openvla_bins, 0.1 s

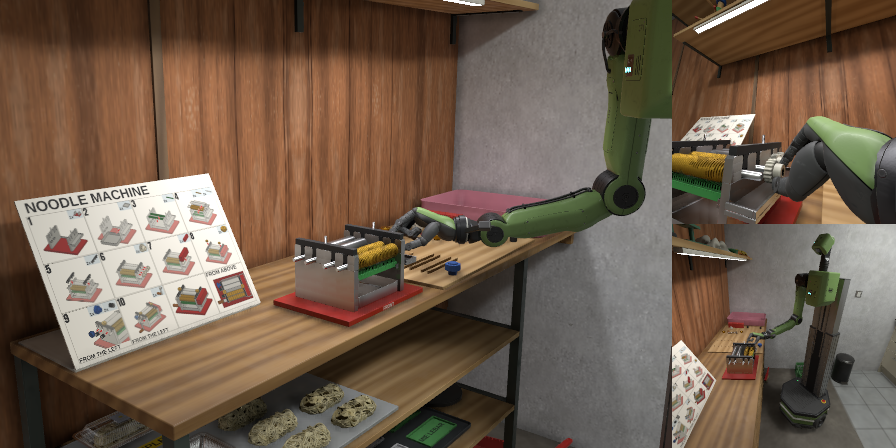R 136 40 1481, -81 57 -16, -59 -75 30, 8, tips 15 30 124, 15 62 126, 7 45 63, -10 43 56. Base. Camera 469, 0 -98 -22

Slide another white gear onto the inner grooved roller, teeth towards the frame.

127 128 128 128 128 128 0 128 128 128 128 128 128 128 128 128 128 128 128 128 128 128
